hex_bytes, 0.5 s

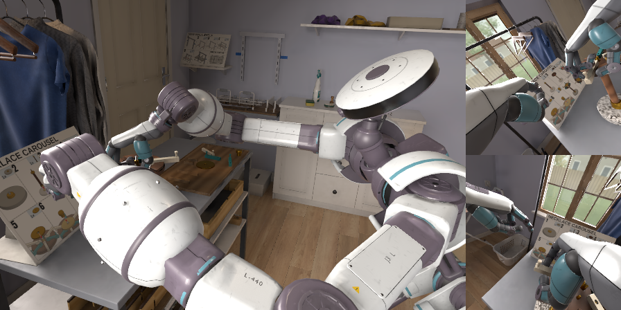R -271 408 811, -8 96 -28, -99 -5 12, 9, tips 24 37 133, 26 80 135, 9 54 93. L -366 405 667, -24 94 24, 65 33 -68, 0, tips 45 -96 117, 40 -136 150, 7 -49 81. Base. Camera 1469, 1 37 93, 100 -4 0

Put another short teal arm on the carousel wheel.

7B56927DB92A838428EC9800800800800800800800800800800800800800800800FFF800800800800800800800800800800800800
